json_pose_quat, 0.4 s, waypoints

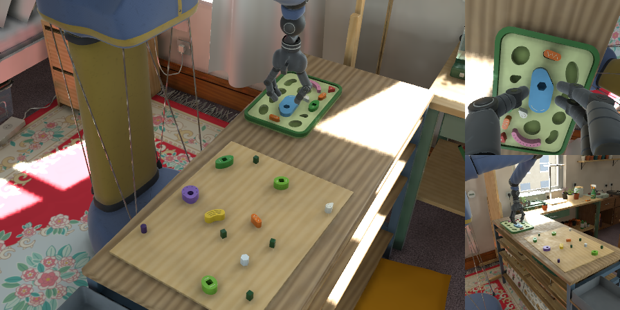R 573 126 68, 0 1 -100, -96 -27 0, 49, tips 0 -37 177, 15 35 178, -15 35 178. Base. Camera 1455 -1329 1185, -47 62 -63, 79 61 1
{"arm": {"position": [0.573, 0.126, 0.068], "rotation": [0.003, -0.796, 0.605, 0.003], "gripper": 0.049, "thumb": [0.000, -0.037, 0.177], "index": [0.015, 0.035, 0.178], "middle": [-0.015, 0.035, 0.178]}, "base": [0.000, 0.000, 0.000]}

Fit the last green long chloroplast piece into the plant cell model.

{"arm": {"position": [0.576, 0.043, 0.076], "rotation": [0.004, -0.749, 0.663, 0.004], "gripper": 0.041, "thumb": [0.000, -0.030, 0.176], "index": [0.015, 0.030, 0.178], "middle": [-0.015, 0.030, 0.178]}}
